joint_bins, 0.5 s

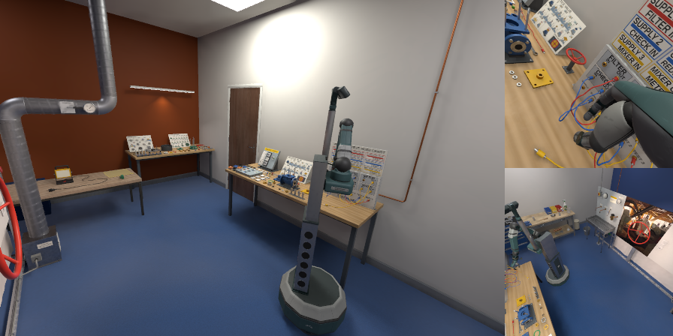R joints -90 31 125 -13 8, 39 498 1094, -9 0 -100, 12 99 -1, 13, tips 15 27 124, 15 67 126, 6 43 74. Torso joints 855. Base. Camera -129 -1583 1711, -28 92 -28, 95 31 5

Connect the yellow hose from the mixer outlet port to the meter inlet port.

127 203 120 56 170 35 128 128 128 128 128 128 128 128 128 128 128 128 128
